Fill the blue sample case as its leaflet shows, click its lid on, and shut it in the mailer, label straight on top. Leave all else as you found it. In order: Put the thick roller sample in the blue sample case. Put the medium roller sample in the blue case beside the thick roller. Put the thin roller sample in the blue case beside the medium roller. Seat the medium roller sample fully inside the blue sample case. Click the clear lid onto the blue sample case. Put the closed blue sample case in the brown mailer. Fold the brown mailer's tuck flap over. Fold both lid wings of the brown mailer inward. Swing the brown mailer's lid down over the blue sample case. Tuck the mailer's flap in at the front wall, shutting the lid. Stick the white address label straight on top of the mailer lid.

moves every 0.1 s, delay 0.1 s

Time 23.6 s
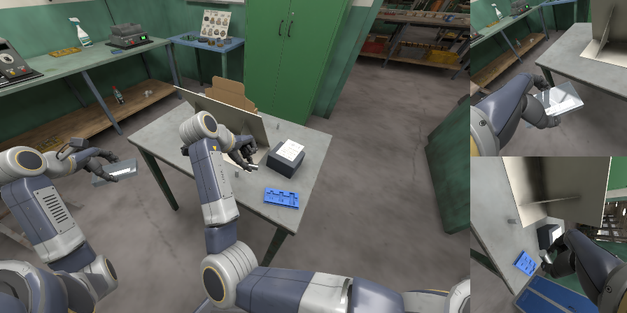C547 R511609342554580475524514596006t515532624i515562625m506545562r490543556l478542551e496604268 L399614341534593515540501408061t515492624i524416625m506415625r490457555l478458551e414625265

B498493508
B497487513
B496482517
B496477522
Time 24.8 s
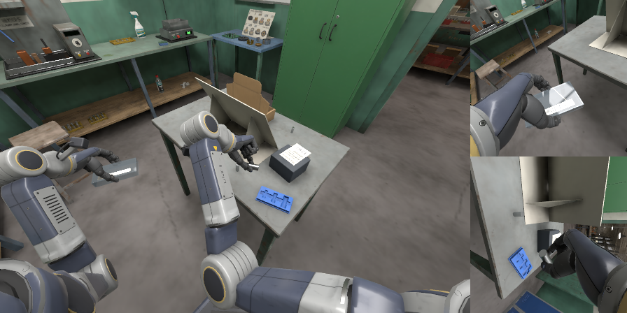C547 R512609342555580475524514596006t515532624i515562625m506545562r490543556l478542551e496604268 L400614341534593515539501408061t515492624i524416625m506415625r490457555l478458551e414625268

B491441557
B490438560
B490436563
B490434565
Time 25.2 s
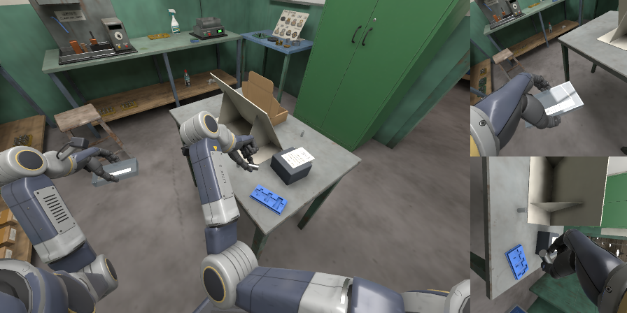C547 R512609342555580475524514596006t515532624i515562625m506545562r490543556l478542551e495604268 L399614341534593515539500408061t515492624i524416625m506415625r490457555l478458551e413625268

B490431567
B490429569
B490428570
B490428570
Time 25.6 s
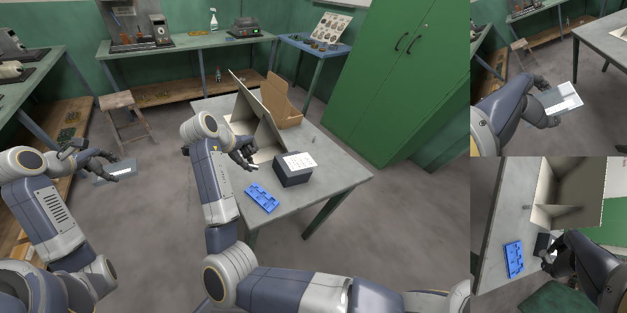C547 R512609342555580475524514596006t515532624i515562625m506545562r490543556l478542551e495604269 L399614341534593515539501408061t515492624i524416625m506415625r490457555l478458551e413625269

B489427571
B489427572
B490427572
B490427571
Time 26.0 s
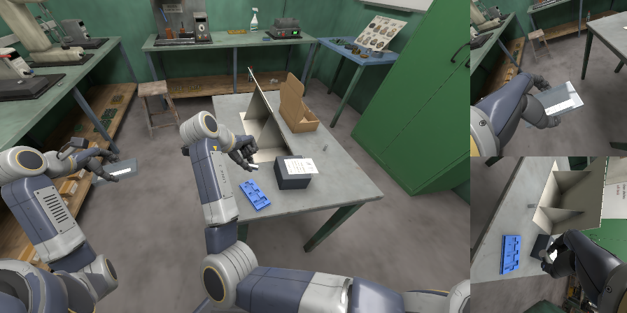C547 R512609342555580475524514596006t515532624i515562625m506545562r490543556l478542551e497604268 L399614341534593515539501408061t515492624i524416625m506415625r490457555l478458551e415625265

B489427570
B489429570
B490430569
B490432566
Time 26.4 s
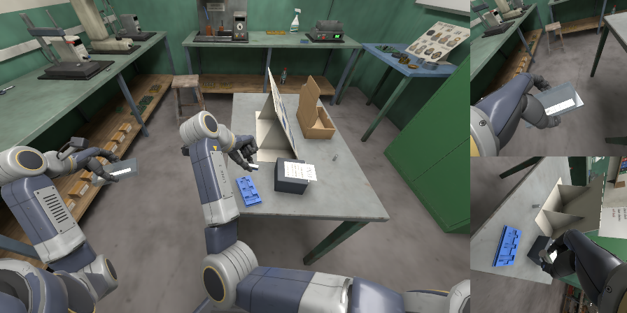C547 R512609343555580475524514596006t515532624i515562625m506545562r490543556l478542551e497604268 L399614341534593515539501408061t515492624i524416625m506415625r490457555l478458551e415625265

B490434564
B491437562
B491439560
B491442557
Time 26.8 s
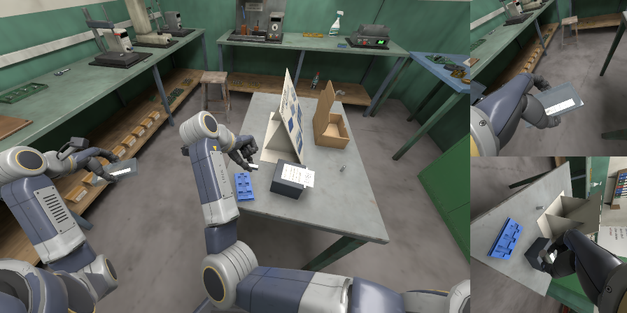C547 R512609343555580475524514596006t515532624i515562625m506545562r490543556l478542551e495604269 L399614341534593515539501408061t515492624i524416625m506415625r490457555l478458551e413625268

B491445554
B491448550
B492452546
B493456543
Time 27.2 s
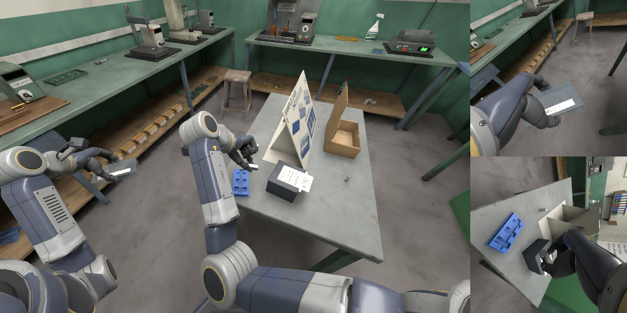C547 R511609342555580475524514596006t515532624i515562625m506545562r490543556l478542551e495604268 L399614341534593515539501408061t515492624i524416625m506415625r490457555l478458551e413625267

B493461539
B494465535
B495469530
B495474526
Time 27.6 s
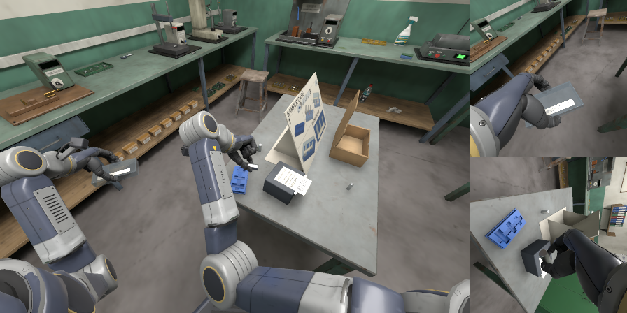C547 R511609342555580475524514596006t515532624i515562625m506545562r490543556l478542551e496604268 L399614341534593515539501408061t515492624i524416625m506415625r490457555l478458551e414625267

B495479521
B497483516
B498488512
B499493507
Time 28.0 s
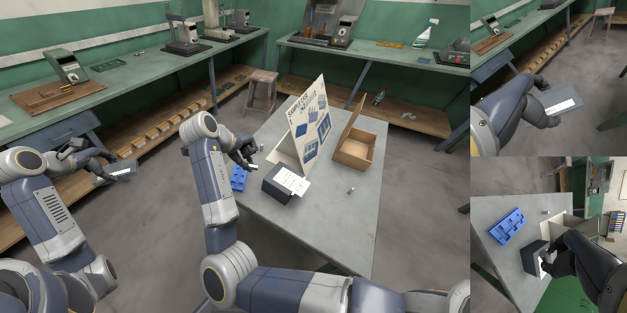C547 R511609342555580475524514596006t515532624i515562625m506545562r490543556l478542551e496604268 L399614341534593515540501408061t515492624i524416625m506415625r490457555l478458551e414625266

hold
hold
hold
hold
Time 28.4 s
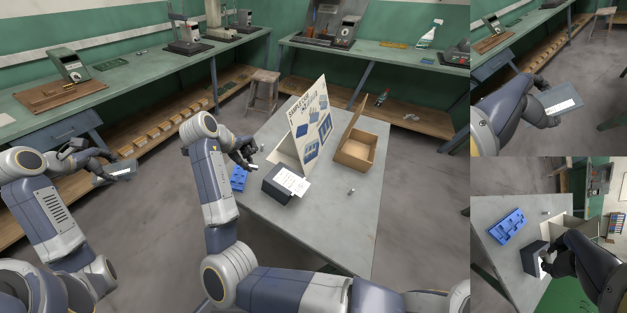C547 R511609342555580475524514596006t515532624i515562625m506545562r490543556l478542551e497604267 L399614341534593515539500408061t515492624i524416625m506415625r490457555l478458551e415625265

hold
hold
hold
hold
R497508502
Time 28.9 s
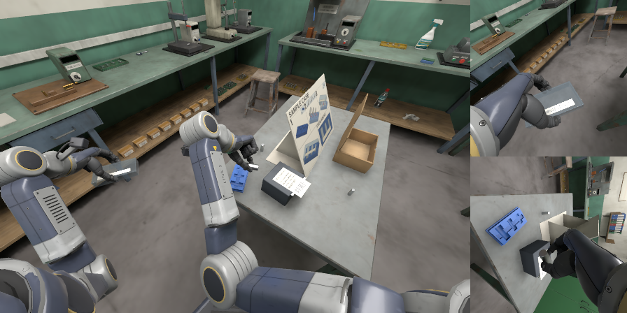C547 R512609342554580475524514596006t515532624i515562625m506545562r490543556l478542551e497604267 L399614341534593515539501408061t515492624i524416625m506415625r490457555l478458551e415625265

R494519505
R490531509
R485539511 Lt499486499
R482542511
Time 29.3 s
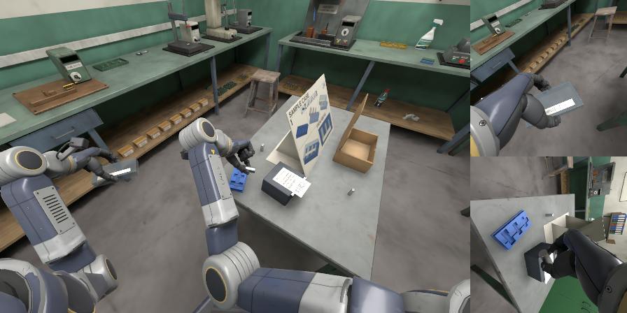C547 R510615344555580475524514596006t515532624i515562625m506545562r490543556l478542551e499605267 L399614341534593515539501408061t515492624i524416625m506415625r490457555l478458551e415625265

R482540509
R487532506
R492522503500501501500
R496511501 Lt502486499
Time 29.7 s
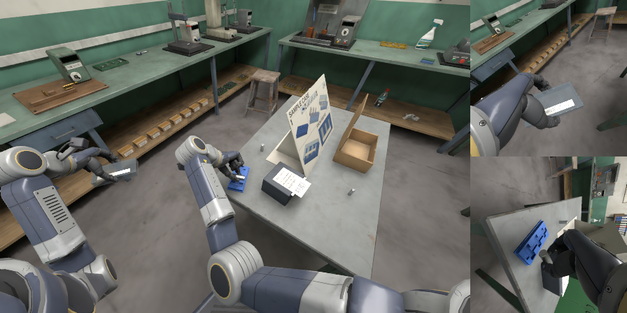C547 R501634349555580474524514596006t515532624i515562625m506545562r490543556l478542551e500607269 L399614341534593515539500408061t514492624i524416625m506415625r490457555l478458551e415625265

R499504500
hold
hold
hold
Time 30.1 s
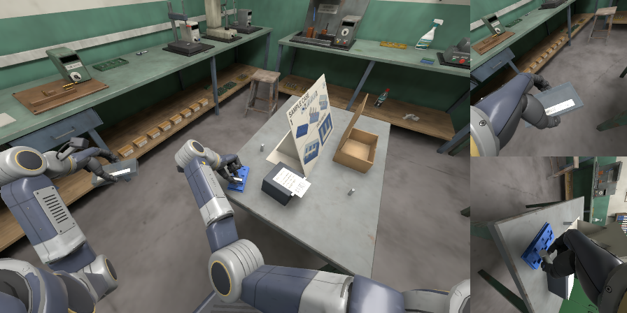C547 R500637350554580474525514596006t515532624i515562625m506545562r490543556l478542551e501607269 L399614341534593515539501408061t515492624i524416625m506415625r490457555l478458551e415625265

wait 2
R501504499501500500500
R502509498e500502497
R502510498
R502508499
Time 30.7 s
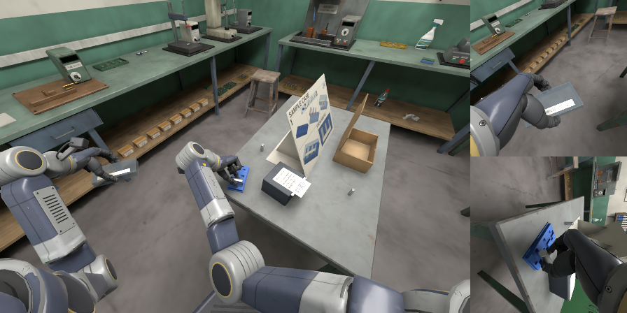C547 R500640350554580474525514596006t515532624i515562625m506545562r490543556l478542551e501607268 L399614341534593515539500408061t515492624i524416625m506415625r490457555l478458551e415625265

R501508499
R501507499
R501504499
hold
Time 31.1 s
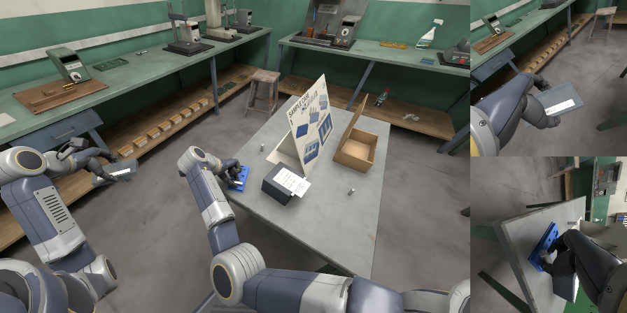C547 R500643350554580475525513596006t515532624i515561625m506545562r490543556l478542551e501608268 L399614341534593515539500408061t515492624i524416625m506415625r490457555l478458551e415625265

hold
R501499499500500500500
hold
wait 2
R501500499t501510497i502488496
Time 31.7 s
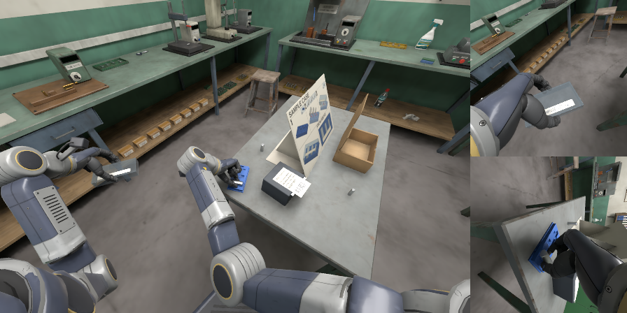C547 R500643350554580475525513596006t515532624i515561625m506545562r490543556l478542551e502608268 L399614341534593515539500408061t515492624i524416625m506415625r490457555l478458551e415625265

Rt501504499i501495499 Lt502486499
Rt500499500i500501500
Rt500499500i500502500
Rt500498500i500504500
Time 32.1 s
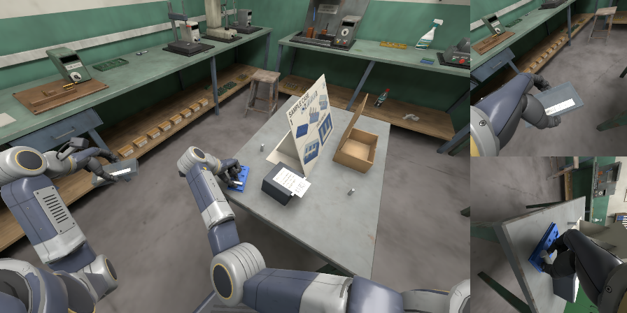C547 R500643350554580475525513596008t515530624i515562625m506545562r490543556l478542551e502608268 L399614341534593515539501408061t516492624i524416625m506415625r490457555l478458551e415625265

Rt500497500i500505500
hold
Ri499504500
hold
Ri499503501
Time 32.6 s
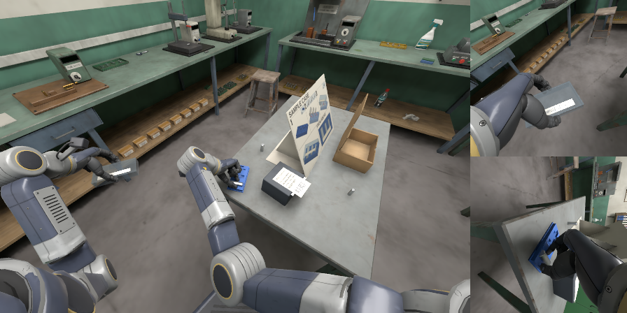C547 R500643350554580475525513596013t515527624i515566625m506545562r490543556l478542551e502608268 L399614341534593515539501408061t516492624i524416625m506416625r490457555l478458551e415625265

hold
Ri500503501
hold
R502499499t500499500i500505500m500500501
R502493499t500496500i500508500m500500502r500499502l500499501
R502484499i500508500m500498507r500498506l501498505
R501478499i500503500m500499508r500498504l500499504
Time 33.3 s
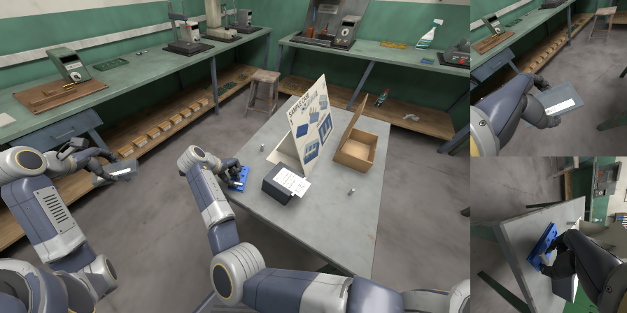C547 R500641350554580475525513596019t515525624i515572626m506545564r490542557l478541552e501608268 L399614341534593515539500408061t516492624i524416625m506416625r490457555l478458551e415625265

R501477498i500498500m500499508r500499507l500499503
R501484498t500499500m500500505r500499505l501498503
Rr500499505
Rm500500502r500500502l501499502
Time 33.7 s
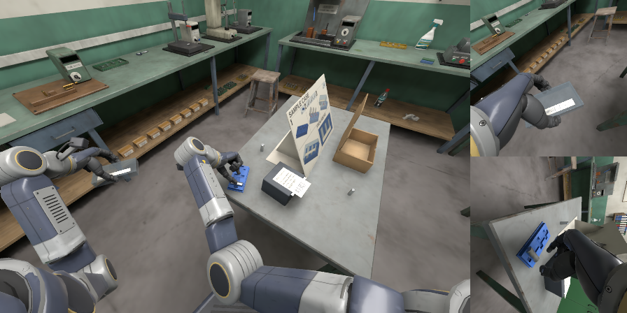C547 R501634350554580475525513596020t515523624i515572626m506543573r490540564l479538557e500606269 L399614341534593515539501408061t516492624i524416625m506416625r490457555l478458551e415625265

Ri500499500l500500501
hold
R501499501500499500500l500501501
R502497505501498500500
R504495511503497500500l500501501
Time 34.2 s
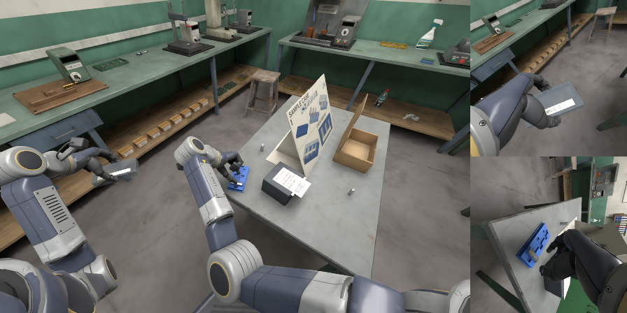C547 R501634350555580475524513596020t515523624i515572626m506543574r490540566l479538559e500606269 L399614341534593515539501408061t516492624i524416625m506416625r490457555l478458551e415625265

R506493517504496500500e509502511
R509490523505494500500e514504516
R511489528506492499500e517505517
R512488531507490497500e519506518
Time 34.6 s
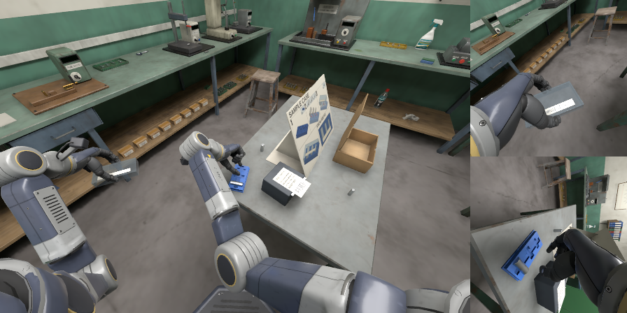C547 R503630360557581485517507598020t515523624i515572626m506543574r490540566l479539559e503607273 L399614341534593515539501408061t516492624i524416625m506416625r490457555l478458551e415625265

R513488532508489496500e522507519
R513489532508488495500e526507519
R514491531507487494500e529506519
R514495530505486494500e530506517
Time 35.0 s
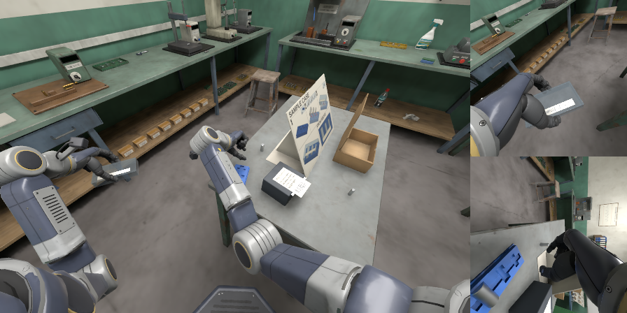C547 R508626373562578501502497600020t515523624i515572626m506543574r490540566l479539559e513609281 L399614341534593515539500408061t516492624i524416625m506416625r490457555l478458551e415625265

R514499527504485493500e531506516
R513503523503486492500e532507513 Lt500486499
R513507519502486492500e532506511
R513510516501487492500e530505509
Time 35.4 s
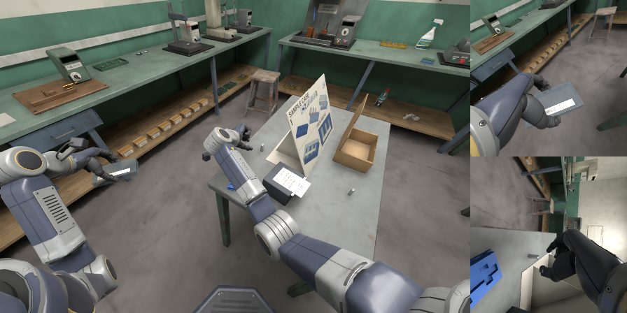C547 R514625387569569522478492597020t515523624i515572626m506543574r490540566l479539559e526612288 L399614341534593515539500408061t515492624i524416625m506415625r490457555l478458551e415625265

R512513512500488493500e528504506
R511515508499489494500e525503505
R509514506499491495500e521502504
R508514503498493496500e517502503
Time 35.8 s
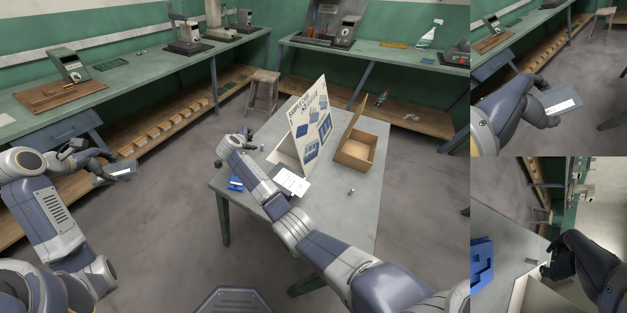C547 R519631393572561533461496592020t515523624i515572626m506543574r490540566l479539559e538614291 L399614341534593515539501408061t515492624i524416625m506415625r490457555l478458551e415625265

R507511501498495497500e512501502
R505506501499497498500e508500501
R503502500500498499500
hold
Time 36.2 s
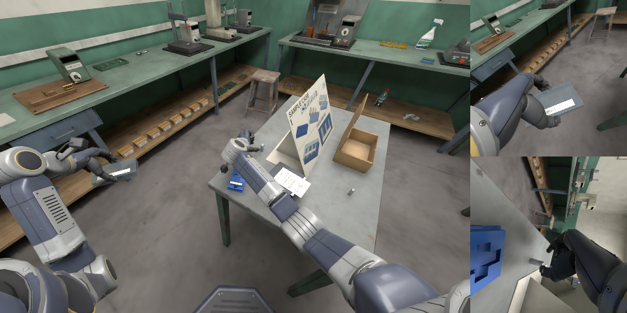C547 R521636394572559537454500589020t515523624i515572626m506543574r490540566l479539559e544615292 L399614341534593515539500408061t515492624i524416625m506415625r490457555l478458551e415625265

hold
R507505502
R514511505
R517514507
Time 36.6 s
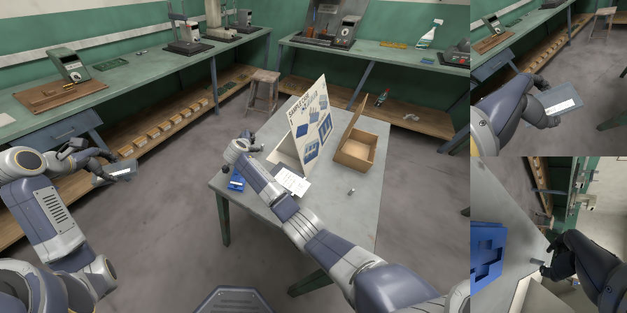C547 R523637395572559537454500589020t515523624i515572626m506543574r490540566l479539559e545615292 L399614341534593515539500408061t515492624i524416625m506415625r490457555l478458551e415625265

R517513507
R515511506
R513509505
R507505502
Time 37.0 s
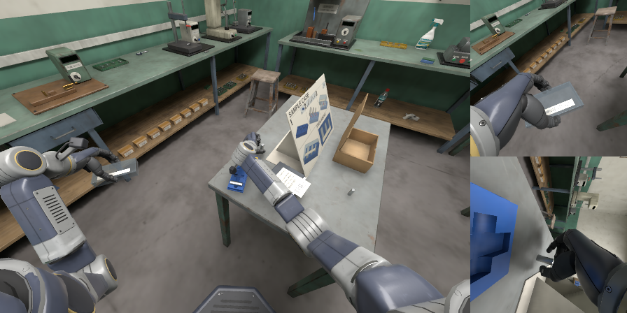C547 R529643398572559537454500589020t515523624i515572626m506543574r490540566l479539559e547616291 L399614341534593515539501408061t515492624i524416625m506415625r490457555l478458551e415625265

R503501500
hold
Rt500504500i500495500
Rt500505500i500494500
Ri500494500
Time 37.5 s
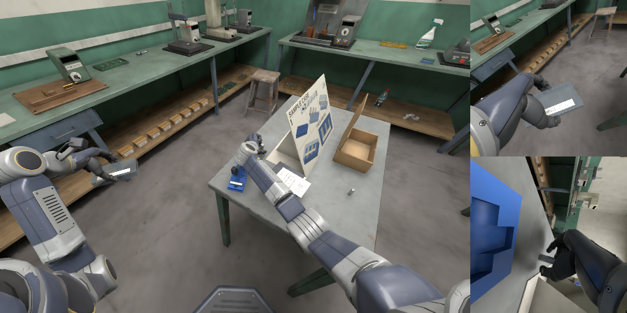C547 R530644399572559537454500589019t515523624i515571626m506543574r490540566l479539559e548616291 L399614341534593515539501408061t515492624i524416625m506415625r490457555l478458551e415625265

Rt500504500i500494500
Rt500504500i500494500
Rt500504500i500494500
Rt500504500i501494500
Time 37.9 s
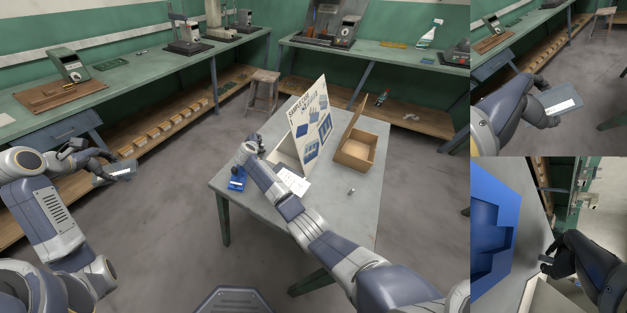C547 R530644399572559537454500589009t515529624i515563626m506543574r490540566l479539559e548616291 L399614341534593515539500408061t515492624i524416625m506415625r490457555l478458551e415625265

Rt500504500i501493500
Rt500501500i500497499
Rt501505498i501493497m500500499
Rt501511497i502489496m500500497r500500497l500500497
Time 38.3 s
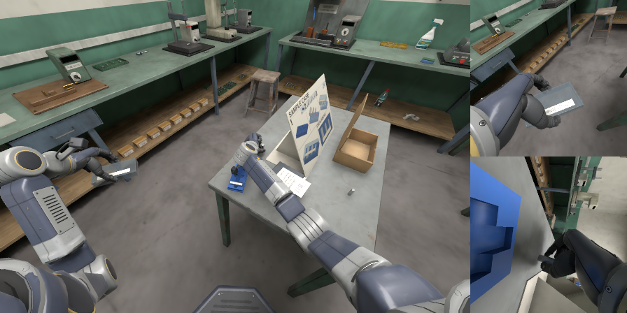C547 R530644399572559537454500589005t515531625i516559627m506543574r490540566l479539559e548616291 L399614341534593515539501408061t515492624i524416625m506415625r490457555l478458551e415625265

Rt501514495i502487495l501500497
Rm500500497r500500497
Rt501514496m500500497r500500497l501501498
Rm500500497l501501498
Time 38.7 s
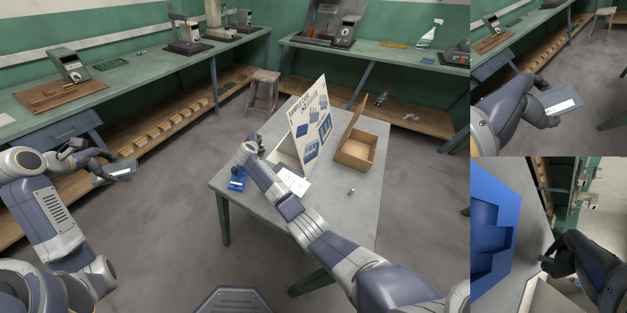C547 R530644399572559537454500589004t515532624i516558625m507543571r490540563l479539557e548616291 L399614341534593515539500408061t515492624i524416625m506415625r490457555l478458551e415625265

Ri502487496m500500497r500500497l500500498
Rm500500497r500500497l500500498
R501497498
R501488498500500501500m500500497r500501497l500501498
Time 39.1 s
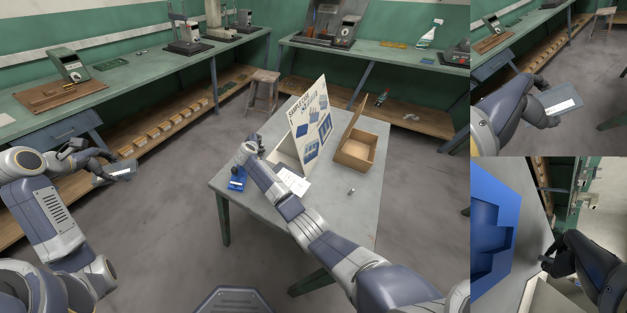C547 R530644399572559537454500589003t515532624i516558626m507544568r490540560l479540554e548616291 L399614341534593515539501408061t515492624i524416625m506415625r490457555l478458551e415625265

R499478496500501503500
R494476487498504510500m500500497l500501498
R488481478496507518500
R485487473496509523500t502512496m500501498r499501499l500501499
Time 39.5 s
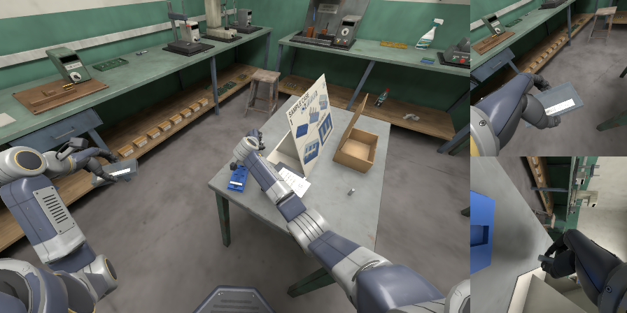C547 R530638397570562536455498589003t515532624i516558626m507544565r490541557l479541552e548616291 L399614341534593515539500408061t515492624i524416625m506415625r490457555l478458551e415625265

R484490472495510525500
R485493473495511525500
R486494475495511525500
R487495476495511526500
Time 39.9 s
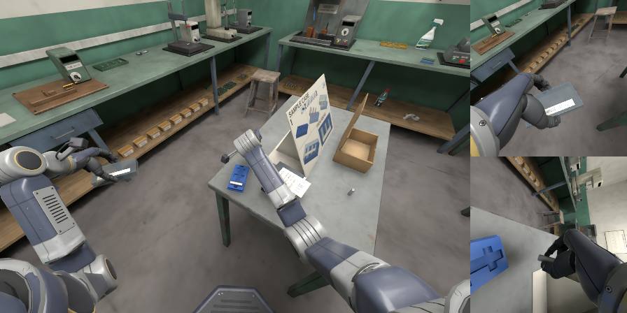C547 R521633385545587521472491596004t516532624i516558626m507545563r490542556l478542551e546619288 L399614341534593515539500408061t515492624i524416625m506415625r490457555l478458551e415625265

R488496477494511526500
R490498478494511525500
R490499479495511525500
R490500480495511525500
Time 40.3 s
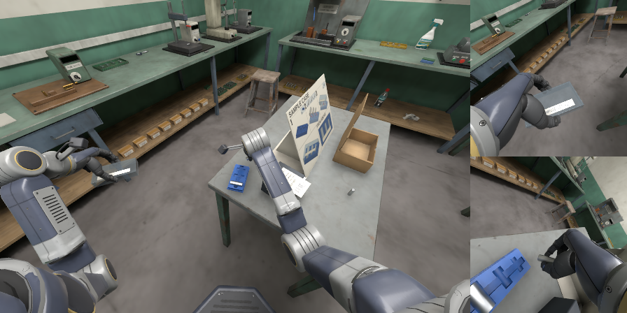C547 R514632374511599509492492599004t516532624i516558626m507545563r490542556l478542551e544622283 L399614341534593515539500408061t515492624i524416625m506415625r490457555l478458551e415625265

R491502481495511525500
R492505482495512525500
R493506482495511525500
R494507484495511524500
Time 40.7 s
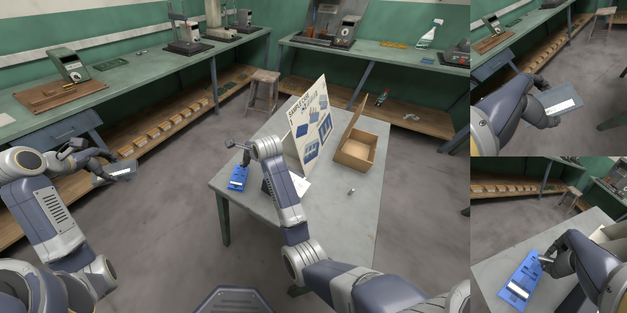C547 R508634366474596504511499599004t516532624i516558626m507545563r490542556l478542551e544627276 L399614341534593515539500408061t515492624i524416625m506415625r490457555l478458551e415625265

R495508486496510521500 Lt502486500m500505500
R496508489497508516500
R497505493498505512500
R499502496499502507500
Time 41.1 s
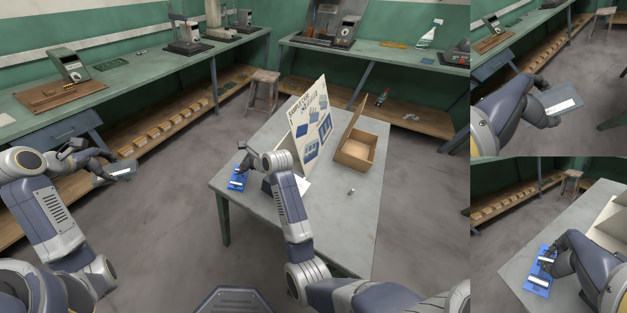C547 R505637360446584504524511596004t516532624i516558626m507545563r490542556l478542551e545631267 L399614341534593515539500408062t516492624i524416625m506415626r490457555l478458551e415625265

R500501498499501503500
hold
R501499499
hold
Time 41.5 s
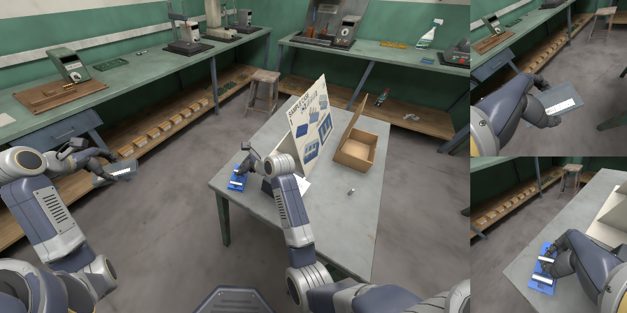C547 R504637359440580504525514596004t516532624i516558626m507545563r490542556l478542551e545632265 L399614341534593515539500408062t516492625i524416625m506415626r490457555l478458551e415625265

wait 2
R501506498501501499500
R502512498501502499500
R502513498 Lt500486499m500506499
R501510499
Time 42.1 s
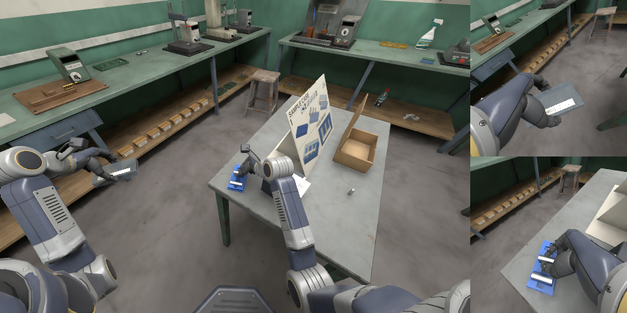C547 R504640359441581505527513595004t516532624i516558626m507545563r490542556l478542551e546632263 L399614341534593515539500408062t516492625i524416625m506415626r490457555l478458551e415625265

R501506499
hold
hold
hold
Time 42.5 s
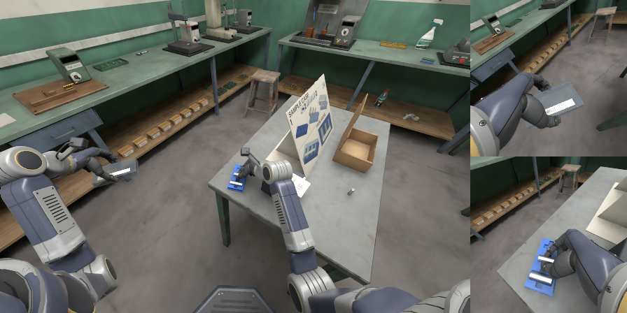C547 R504643359441580506527513595004t515532624i516557626m507545563r490542556l478542551e546633262 L399614341534593515539501408061t515492625i524416625m506415626r490457555l478458551e415625265

Rt500506499i501493498
Rt500501500i500501500
Rt500499500i500502500
Rt500498500i499503500
Rt500497499i499505500
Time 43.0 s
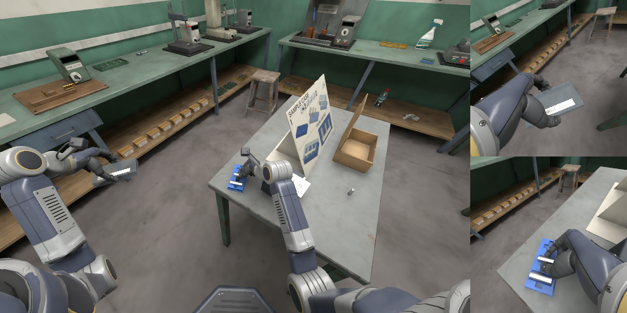C547 R504643359441580506527513595006t515530624i516558626m507545563r490542556l478542551e546633262 L399614341534593515539501408061t515492625i524416625m506415626r490457555l478458551e415625265

Rt501496500i499509500m500500502r500499502l500499501
Rt500497500i499510500m500500504r501497503l501497503
Rt500500501i499509500m500499504r500499506l501498505
Rt499502500i499505500m500499507r500500504l500499503
